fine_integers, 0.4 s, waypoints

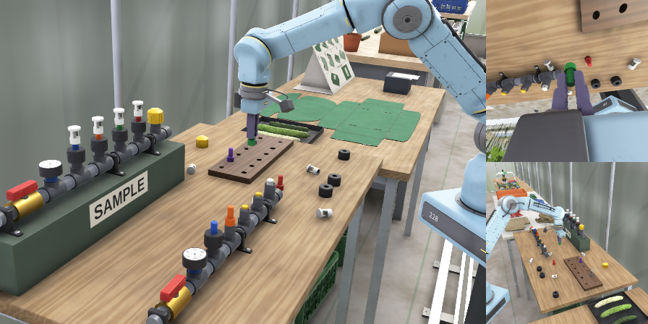R 601 -244 155, 0 0 -100, -70 -71 0, 11. Base. Camera 1078 882 571, -35 -86 -37, -93 36 5
60078,-24379,15489,-29068,11912,-16,1074,0,0,0

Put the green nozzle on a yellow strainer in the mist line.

67163,-9792,15417,-29073,11891,0,831,-6,-5,1
